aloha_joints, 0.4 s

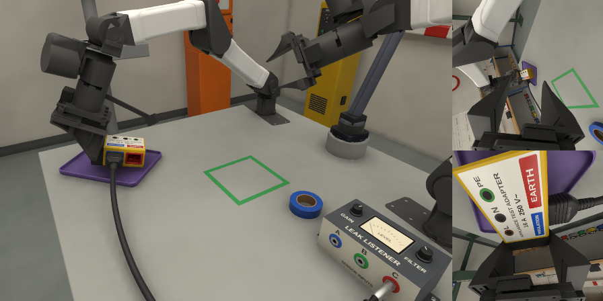R joints 16 54 42 60 100 24, 590 -160 901, 43 -6 -90, 18 98 2, 65. L joints 76 -18 126 17 118 96, 193 -72 1054, 63 -59 -50, -21 49 -85, 60. Camera 578 476 1232, -38 -78 -50, -91 42 2
[1.335, -0.322, 2.197, 0.297, 2.064, 1.671, 0.80, 0.279, 0.950, 0.730, 1.041, 1.748, 0.427, 0.86]

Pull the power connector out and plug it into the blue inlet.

[1.335, -0.322, 2.197, 0.297, 2.064, 1.671, 0.80, 0.274, 0.977, 0.732, 1.011, 1.745, 0.419, 0.72]
